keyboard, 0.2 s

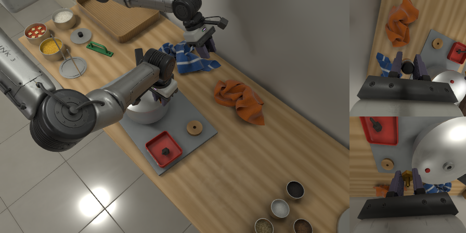R -57 770 487, 0 100 0, -80 0 61, 23. L 100 732 651, 42 84 -35, -63 0 -77, 27. Base. Camera 959, -2 88 47, 100 2 0

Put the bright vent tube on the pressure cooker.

R> x23 L> x27 B -53 1 0.0
